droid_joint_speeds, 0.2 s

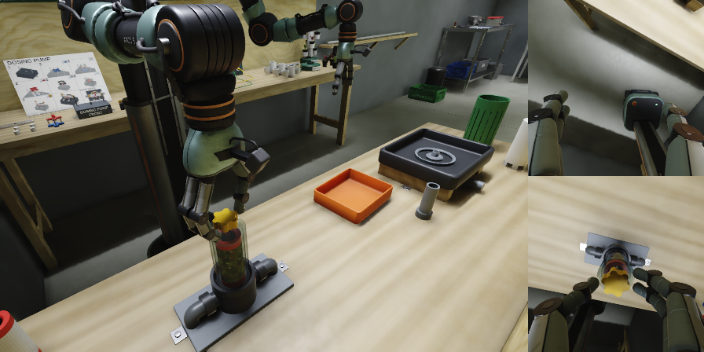R joints 37 24 51 19 -90 81, 578 -455 192, 0 0 -100, -10 -99 0, 47, tips 0 -32 145, 12 31 147, -12 31 147. L joints 19 15 85 14 -105 89, 517 334 204, 0 0 -100, 0 -100 0, 126, tips 0 75 145, 12 -74 147, -12 -74 147. Torso joints 901. Base. Camera 795 -697 455, -44 73 -52, 86 50 -3

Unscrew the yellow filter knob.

[0.00, 0.00, 0.00, 0.00, -0.01, 2.02, 0.63, 0.000, 0.000, 0.000, 0.000, 0.000, 0.000, 0.000, 0.000, 0.000, 0.00, 0.00, 0.00, 0.00, 0.00, 0.00, 0.00, 0.000, 0.000, 0.000, 0.000, 0.000, 0.000, 0.000, 0.000, 0.000, 0.000, 0.000, 0.000, 0.00]
